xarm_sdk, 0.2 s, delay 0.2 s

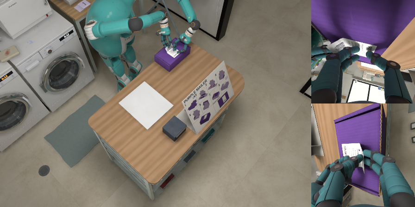R 435 74 987, 39 -33 -86, -87 17 -46, 0, tips 0 -8 145, 12 7 146, -12 6 146. L 512 78 976, -29 -55 -78, 95 -21 -21, 14, tips 0 15 144, 12 -16 146, -12 -16 147. Base. Camera 1143 -1110 2575, -29 39 -87, 84 53 -4
right.set_servo_cartesian([434.9, 74.0, 987.3, -151.9, -12.5, -107.9])
right.set_gripper_position(0)
right.move_thumb(0.0, -7.7, 144.7)
right.move_index(11.5, 7.3, 146.2)
right.move_middle(-11.5, 5.9, 146.4)
left.set_servo_cartesian([512.0, 78.3, 976.2, -165.2, 35.9, 86.3])
left.set_gripper_position(93)
left.move_thumb(0.0, 15.0, 144.3)
left.move_index(11.5, -15.7, 146.2)
left.move_middle(-11.5, -16.0, 146.6)
base.move(0.0, 0.0, 0.0)

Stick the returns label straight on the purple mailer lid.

right.set_servo_cartesian([435.8, 73.2, 987.6, -151.9, -12.5, -107.9])
right.set_gripper_position(140)
right.move_thumb(0.0, -19.7, 144.6)
right.move_index(11.5, 19.4, 146.1)
right.move_middle(-11.5, 21.7, 146.0)
left.set_servo_cartesian([509.9, 79.3, 970.3, -164.4, 35.4, 86.6])
left.set_gripper_position(127)
left.move_thumb(0.0, 20.5, 146.9)
left.move_index(11.5, -15.9, 146.2)
left.move_middle(-11.5, -16.3, 146.6)
base.move(-0.1, 0.1, 0.0)
